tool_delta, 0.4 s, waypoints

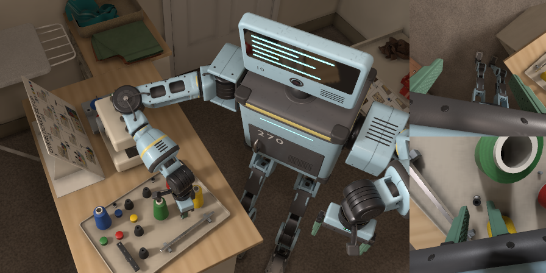R -67 1376 727, 0 100 -1, -41 1 91, 30. L 353 1024 459, -1 100 0, -90 -1 43, 110. Base. Camera 1430, 1 79 61, 100 -1 0

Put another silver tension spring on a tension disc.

R501498533500500500500 L500500500
